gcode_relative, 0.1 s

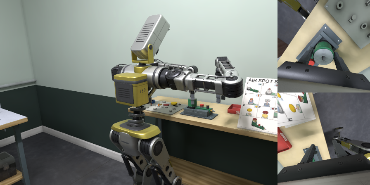R 277 -369 159, 0 0 -100, -100 -3 0, 58. L 387 -122 84, 0 0 -100, 84 55 0, 66. Base. Camera -975 -908 536, 71 67 -23, 67 -74 -6

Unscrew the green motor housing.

T2 G91 G1 X0.0 Y0.0 Z0.0 A0.0 B-0.1 C-4.3 S47.8
